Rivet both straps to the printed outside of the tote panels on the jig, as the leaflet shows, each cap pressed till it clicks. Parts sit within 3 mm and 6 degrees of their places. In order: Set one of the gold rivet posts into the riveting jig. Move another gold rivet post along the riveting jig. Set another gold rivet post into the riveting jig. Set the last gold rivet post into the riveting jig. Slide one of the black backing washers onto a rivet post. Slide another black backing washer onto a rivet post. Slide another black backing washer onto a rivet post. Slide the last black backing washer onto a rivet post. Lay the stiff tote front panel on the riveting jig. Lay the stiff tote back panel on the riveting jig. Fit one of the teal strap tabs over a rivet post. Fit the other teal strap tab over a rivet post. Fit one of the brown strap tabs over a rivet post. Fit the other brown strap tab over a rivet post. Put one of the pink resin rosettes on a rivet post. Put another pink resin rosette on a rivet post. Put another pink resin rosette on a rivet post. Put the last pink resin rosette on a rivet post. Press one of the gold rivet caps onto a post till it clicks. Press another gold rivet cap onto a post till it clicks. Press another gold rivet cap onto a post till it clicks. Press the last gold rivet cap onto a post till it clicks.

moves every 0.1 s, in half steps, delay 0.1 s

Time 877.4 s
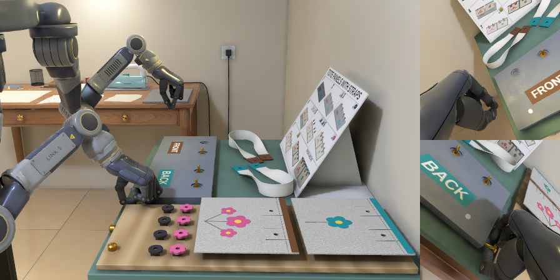C517 R456617494500600500600500507010t518529606i518565607m507543574r490540566l479539559e397595426 L467585620500600500400500505000t512461623i519452625m507456568r490458561l478460555e387586615

Rm499500501
R498502499t500504500i500496500
Rt500505500
Ri500496500
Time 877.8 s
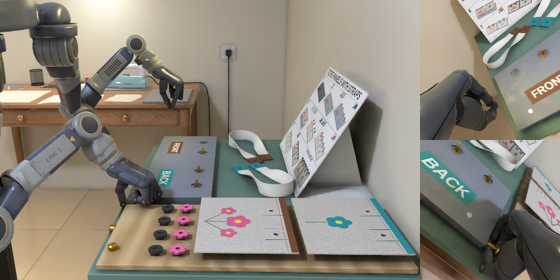C517 R456618493500600500600500507009t518530606i518564607m506543573r490540566l479539559e396594425 L467585620500600500400500505000t512461623i519452625m507456568r490458561l478460555e387586615

Ri501496500
Rt500501500i501496500
Rt500501500i500496500 Li500498500
Rt500502500i500496500
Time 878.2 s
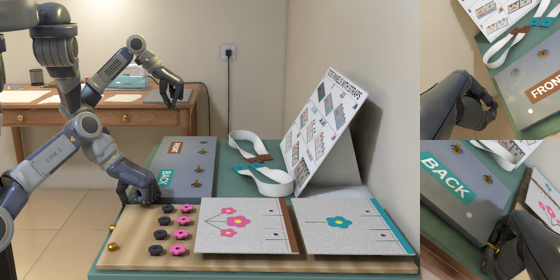C517 R456618493500600500600500507002t518534606i519559607m506543573r490540566l479539559e396594425 L467585620500600500400500505000t512461623i519452625m507456568r490458561l478460555e387586615

Rt500503500i500496500
Rt500503500i500496500
Rt500498500i501496500
Rt500500499i500499499
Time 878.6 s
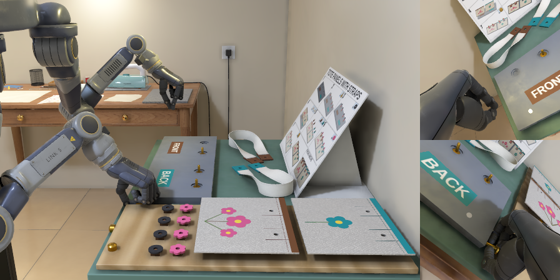C517 R456618493501600500600499507000t518536607i519555608m506543573r490540566l479539559e396594425 L467585620500600500400500505000t512461623i519452625m507456568r490458561l478460555e387586615

Rt500503498i500498498m500500498r500500498l500500498
Rm500500497r500500497l501500497
Rt500504498i500498499m500500497r500500497
Rm500500497r500500497l501501498
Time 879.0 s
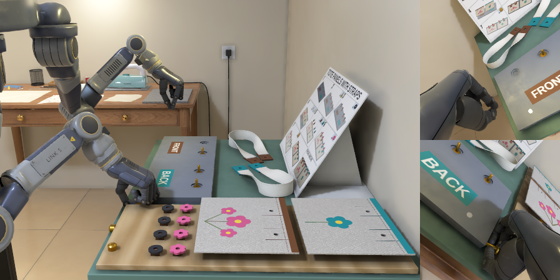C517 R456618493500600500600500507000t517536606i519554607m506543572r490540564l479539557e396594425 L467585620500600500400500505000t512461623i519452625m507456568r490458561l478460555e387587615

Rm500500497r500500497l500500498
Rt501503499m500500497l500500498
R498496499m500500497r500501497l500500498
R500476504
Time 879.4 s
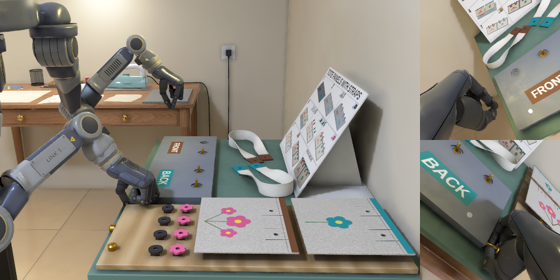C517 R456618493500600500600500507000t517537605i519554607m506543568r490540560l479540555e396594425 L467585620500600500400500505000t512461623i519452625m507456568r490458561l478460555e387586615

R503456513500498500500i500497499m500501498l500501498
R505460530500496500500
R510474543500494500500r500501499e498532584
R510484547500492500500
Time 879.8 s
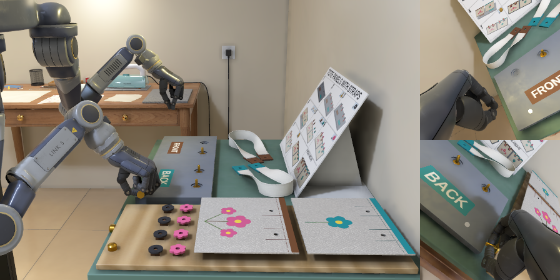C517 R457611497500600500600500509000t518537606i519554607m506544565r490541558l478541552e398598434 L467585620500600500400500505000t512461623i519452625m507456568r490458561l478460555e387586615

R508488551500492500500e554498531
R516490566500492500500e599478512
R522492585501488498500e611470524
R522494598501486498500e599466543
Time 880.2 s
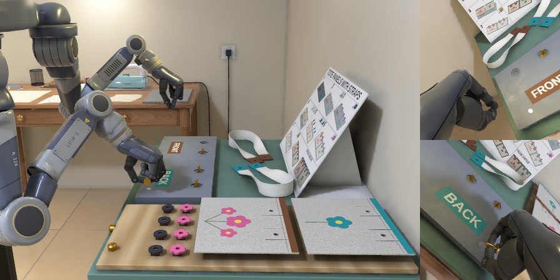C517 R460609510499600499599501515000t518537606i519554607m506544565r490542558l478541552e409599444 L467585620500600500400500505000t512461623i519452625m507456568r490458561l478460555e387586615

R522498605501486498500e585464554
R522498605503486499500e573464559
R522498603503484499500e563464563
R524500604503484499500e552460566
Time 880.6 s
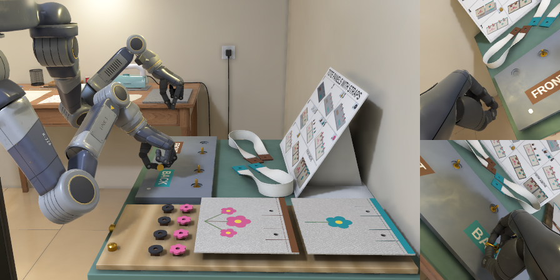C517 R466608533500600499597500525000t518537606i519554607m506544565r490542558l478541552e429591456 L467585620500600500400500505000t512461623i519452625m507456568r490458561l478460555e387587615

R525500602503486499500
R523500601501486498500
R523502601501484498500
R523506601503484499500
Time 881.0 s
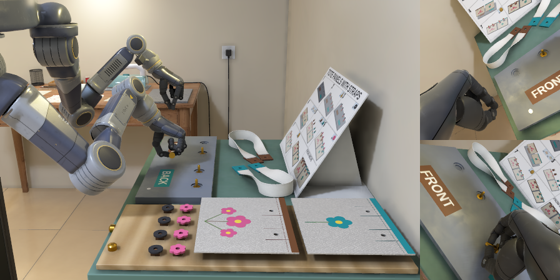C517 R471608556500600499593501536000t518537606i519554607m506544565r490542558l478541552e439582472 L467585620500600500400500505000t512461623i519452625m507456568r490458561l478460555e387586615

R522512594503486499500
R516524566501490498500e505472549
R510532534501494498500
R505524512
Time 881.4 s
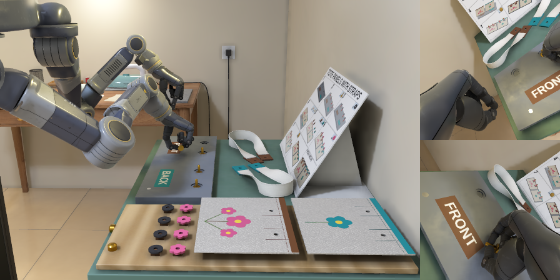C517 R476611576499600499589501545000t518537606i519554607m506544565r490542558l478541552e442573487 L467585621500600500400500505000t512461623i519452625m507456568r490458561l478460555e387587615

Rt500502500r500501500
Rt500501500i500499500
Rt500499500i500501501r500499500
Rt500498499i499503500r500499500
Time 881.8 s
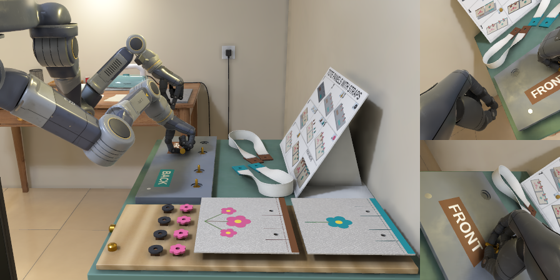C517 R476614578500600500589500546000t518536606i519554607m506544565r490542558l478541552e441573488 L467585620500600500400500505000t512461623i519452625m507456568r490458561l478460555e387587615

Rt500497499i499504500
Rt500496500i499506501
Rt500492500i498513501m500500502r500500502l500499502
Rt500494501i498514502m500501504r500498503l501498503
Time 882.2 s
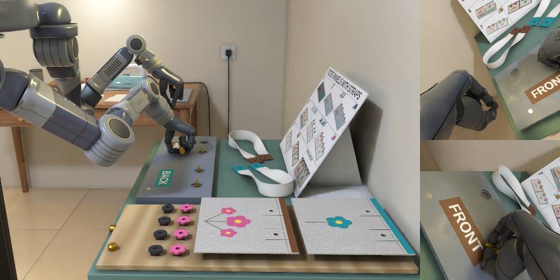C517 R476614578500600500589500546002t518534605i519556606m506544565r490541558l478541552e441573488 L467585620500600500400500505000t512461623i519452625m507456568r490458561l478460555e387587615

Rt500497501i498512502m500500506r500499506l500499505
Ri499508501m500500506
Ri499505501m500499505r499501505l500500504
Rt500502499i500497500m500499502r499500502l501500502
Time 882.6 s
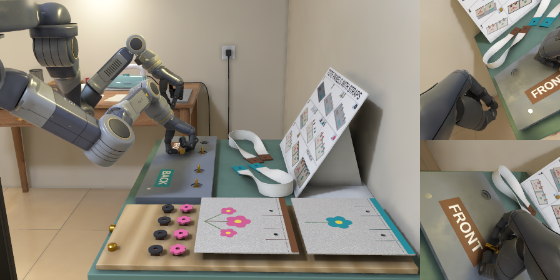C517 R476614578500600500589500546014t518528606i517569607m506544571r491540563l478539557e441573488 L467585620500600500400500505000t512461623i519452625m507456568r490458561l478460555e387587615

Rt500504499i501494500m500500497r500501498l501500498
Rm500500497r500500497
Rm500500497r500500497
R497498496t500496501i500501501m500500504r500500502l500500502
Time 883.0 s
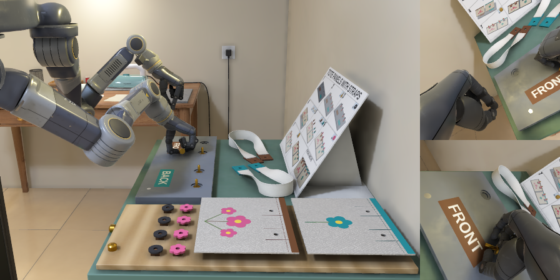C517 R477614578500600500589500546009t517531605i518566606m506544570r490541563l479539557e441573488 L467585620500600500400500505000t512461623i519452625m507456568r490458561l478460555e387587615

R496482498498500499500t500496501i499502502r500500502l500499502
R498464499495500497500t500499501i500500502r500500503l500500503
R497464501484500492500t500501499i500498499m500500501r500500501l500500501
R495478502475500488500t500501500i500498499r500500501l500500501
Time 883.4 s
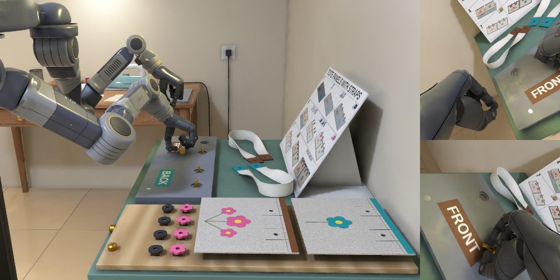C517 R477610578501600498589500546012t518528606i517567608m506544574r490540565l479539558e442572489 L467585620500600500400500505000t512461623i519452625m507456568r490458561l478460555e387587615

R496490503470500485500r500500501
R497498501470500483500
R496500500478500487500
R496500498484500492500
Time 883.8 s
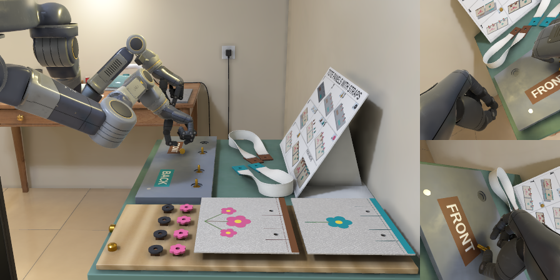C517 R477607578510597479589500545010t518529606i518565607m506544574r490540566l478539559e441565499 L467585620500600500400500505000t512461623i519452625m507456568r490458561l478460555e387587615

R498498499491500496500
hold
R499500497
hold
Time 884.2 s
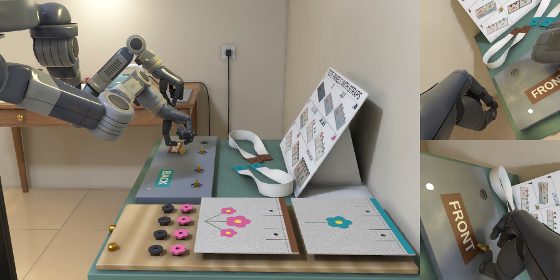C517 R477608578515594469589500545010t518529606i517565607m506544574r490540566l478539559e440563502 L467585620500600500400500505000t512461623i519452625m507456568r490458561l478460555e387587615

R496500498500498500500
R496510500500496500500
R496522500500494500500
R497526496500494500500
R499522493
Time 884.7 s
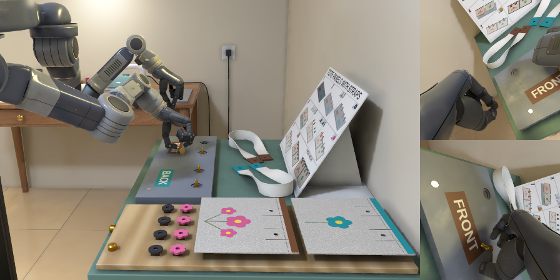C517 R476610578516594470588500548010t518529606i517565607m506544574r490540566l478539559e439565502 L467585620500600500400500505000t512461623i519452625m507456568r490458561l478460555e387587615

R501512494
hold
Ri500500501
Rt500503500i500498501
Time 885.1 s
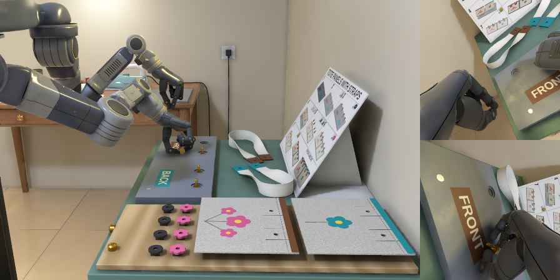C517 R476613577517594470587500549010t517529606i518565607m506543574r490540566l478539559e439566500 L467585620500600500400500505000t512461623i519451625m507456568r490458561l478460555e387587615

Rt500504500i500496501
Rt500504500
Rt500503500i500496501
R496504496i500496501
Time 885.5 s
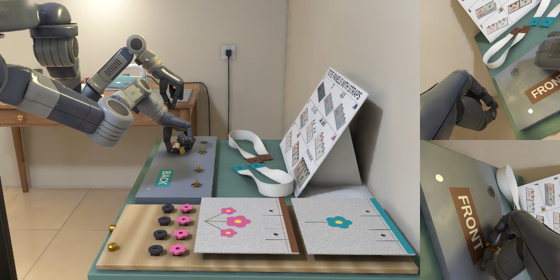C517 R477613577517594470587500549004t518533606i518561607m506543574r490540566l478539559e439566500 L467585620500600500400500505000t512461623i519451625m507456568r490458561l478460555e387587615

Rt500502500i500496501
Rt500502500i500496501
Rt500502500i500496501
Rt500502500i500496501
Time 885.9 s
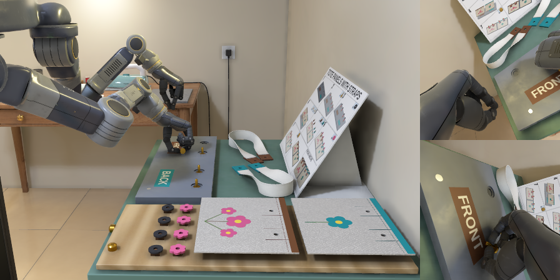C517 R477613577517594470587500549000t517536606i519557607m506543574r490540566l478539559e439566500 L467585620500600500400500505000t512461623i519451625m507456568r490458561l478460555e387587615

Rt500503500i500496500
Rt500499500i500499500 Li500498500
Rt500501498i500498499m500500498r500500498l501501499
Rt501502498i501497498m500500497r500500497l501500497
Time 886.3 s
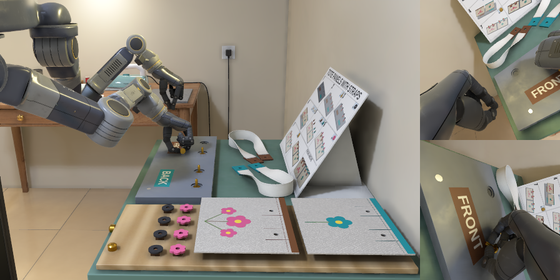C517 R477613577517594470587500549000t517536606i519555607m506543574r490540566l478539559e439566500 L467585620500600500400500505000t512461623i519451625m507456568r490458561l478460555e387587615

Rt501504498m500500497r500500497l501500497
Rm500500497r500500497
Rt500503499i500497500m500500497r500500497l500500498
Rm500500497r500500497l500500498
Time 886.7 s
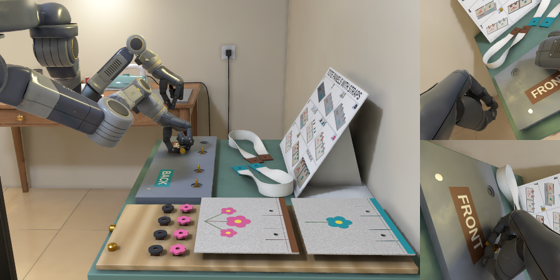C517 R477613577517594470587500549000t518537605i519555607m506544570r490540562l479539556e439566500 L467585620500600500400500505000t512461623i519452625m507456568r490458561l478460555e387587615

R496502498500500500500m500500497r500500497l500501498
R497500496507500504500m500500497r500501498l500501498
R497498496516500508500e512506477
R497492496522502513500t500503499m500501498r500501499l500501499
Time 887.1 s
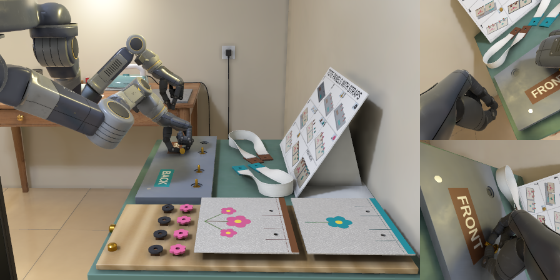C517 R476613577515595474587500549000t518537606i519554607m506544566r490541559l479540553e440567499 L467585620500600500400500505000t512461623i519452625m507456568r490458561l478460555e387587615

R497488496530502517500l500501499
R500488496534502517500t500502500m500501500r499501499l500501500
R500488496532500516500m500500502r499501501l500500501
R500492496532500516500r500500501
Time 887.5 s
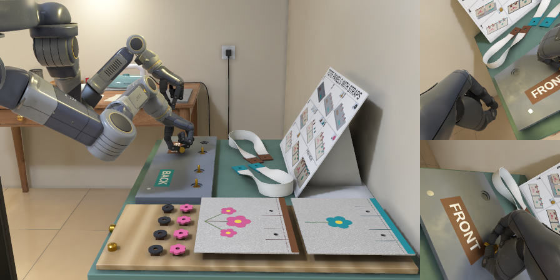C517 R476611578503600496588499548000t517537606i519554608m506545565r490542558l478541553e442571490 L467585620500600500400500505000t512461623i519452625m507456568r490458561l478460555e387586615

R499498497533502519500m500499502r500500502l501499501
R499500497533502519500
R500500496532500516500
R500500496532500516500
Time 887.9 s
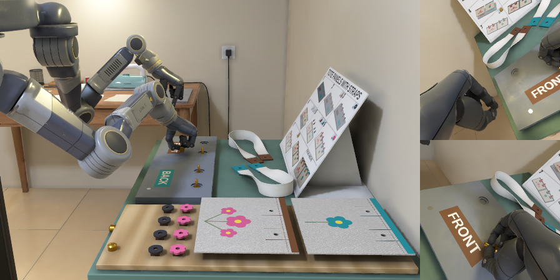C517 R476611578489597521588500547000t517537606i519554608m506544567r490542560l479540554e440578481 L467585620500600500400500505000t512461623i519452625m507456568r490458561l478460555e386586615

R500500496534502517500
R502502496534502517500
R501502498534502517500
R499502497532500516500e482520473
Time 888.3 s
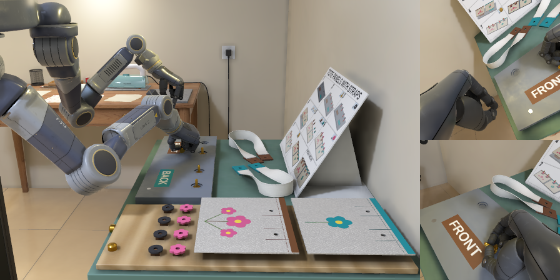C517 R476611579477586545589499546000t517537606i519554608m506544567r490542560l479540554e435585473 L467585620500600500400500505000t512461623i519452625m507456568r490458561l478460555e386586615

R499502497530500517500
R499502497526502515500
R498502499520502510500
R498502499511500505500
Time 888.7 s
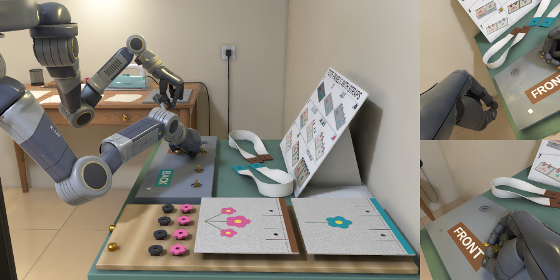C517 R476611580468572562589500546000t518537606i519554608m506544567r490542560l479540554e431589468 L467585620500600500400500505000t512461623i519452625m507456568r490458561l478460555e387586615

R496502498t500501500i500498499l500500501
Ri500499500
Rt500499500i500501500l500501500
Rt500498500i500502500l500500499
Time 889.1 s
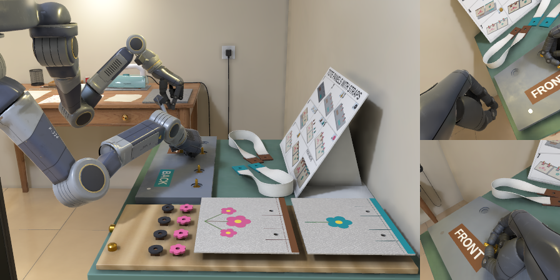C517 R476610579467569564589500546000t517537607i519554608m506544567r490542560l479540554e430590467 L467585620500600500400500505000t512461623i519452625m507456568r490458561l478460555e387586615

Rt500496500i500504499l500500499
Rt500495500i499505500l500499500
Rt500491501i499510500m500500502r500500502l500500502
R496502500500500500500t500494501m500499503r500498503l500500504
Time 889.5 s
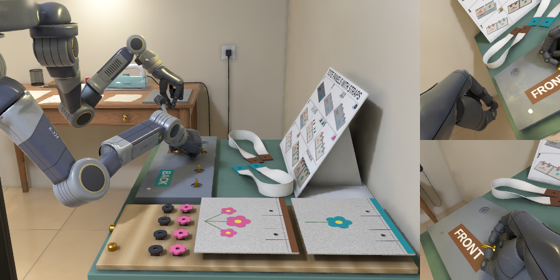C517 R476610579467569564589500546004t517533607i518559608m506544567r490542560l479540554e430590467 L467585620500600500400500505000t512461623i519452625m507456568r490458561l478460555e387586615

Rt500496500m500500505r500498503l500500505
Rt500499499m500500504r500499503l500500505
Rm500501503l500500504
Rm500500502r500500502l500500505
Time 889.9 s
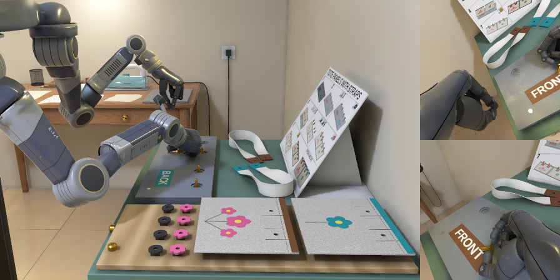C517 R476610580468570564589500545013t517527607i518566608m506543573r490540565l479539559e430590467 L467585620500600500400500505000t512461623i519452625m507456568r490458561l478460555e387586615

Rr500500501
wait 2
R507486481 L500500482500508500500t501498499i500497500m500500501
R516466463l499500500 L505500462500516500500t501504500i500491501m500500503r500501502l501500502
R525444445l500500499 L510502445501524498500t501511501i499484502m500500505r500502503
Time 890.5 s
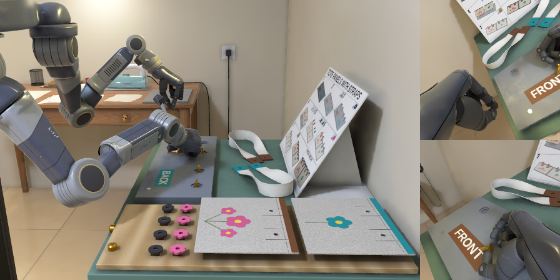C517 R476610579468570564589500545013t517527606i518566608m506543574r490540566l479539562e430590467 L467585620500600500400500505000t512461623i519452625m507456568r490458561l478460555e387587614

R527432433 L512502432499530497500t501513501i499481502m500500505r500501505l500500502e510502498
R525430423498500499500l500500498 L510502427497534496500t501509501i499486500r500500502l500500502e513500500
R520436416496502500500l500500498 L510502427499534497500t501503500i499494499r500500502e519502498
R512446410494502499500 L512504428499532497500i498500499r500500501l500500502e521502497
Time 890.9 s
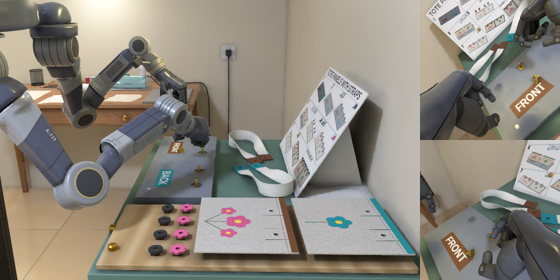C517 R482597566468570564589500545013t517527606i518566608m506543574r490540566l479539562e432589460 L470586607501600499403501525011t513472624i519436627m507457573r490460565l479460557e389587614

R503458403490504497500 L514506427499532497500t501499500e523502498
R493472398487506498500 L512508426499534497500i498501500e526502497
R486482394485508499500 L512514428497534496500i499501500e523504494
R480490396485508499500 L512532432497530496500t500499501
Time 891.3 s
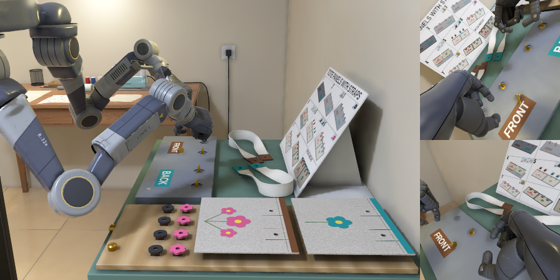C517 R484586543472574561591501541013t517527606i518566608m506543574r490540566l478539560e430590451 L474588589503600498415503552013t514473624i516434626m507456574r490460566l478461559e395588614

R476496396484508496500 L511546438499526497500
R474500395484508496500e462512463 L506548461498516499500
R474500395483508498500e464508464 L503540486500506500500i499501500
R476498396483508498500 L499522497t500499500
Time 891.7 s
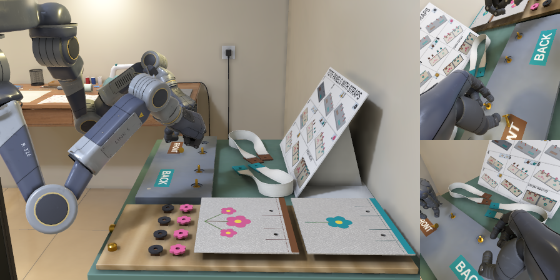C517 R480585519478581554594503534013t517527606i518566608m506543574r490540566l478539560e421593442 L477597576504600496427505568012t514472625i516434626m507456574r490460566l478461559e396591609

R476498396483508498500
R476500396483510498500
R476500396483510498500
R476500396483508498500
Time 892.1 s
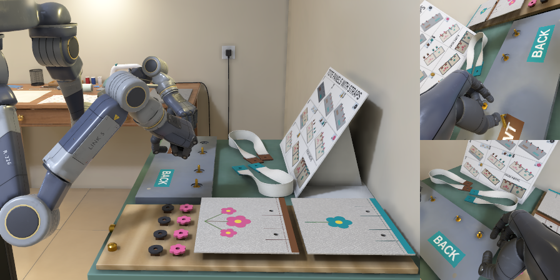C517 R476585496483588545596505527013t517527606i518566608m506543574r490540566l478539560e413596437 L477600576504600497427505568011t514471625i515435626m507456574r490460566l478461559e395592607

R476500396483508498500
R476500396483510498500e470500479
R476498396483510498500e471498477
R476498396483508498500e474498480
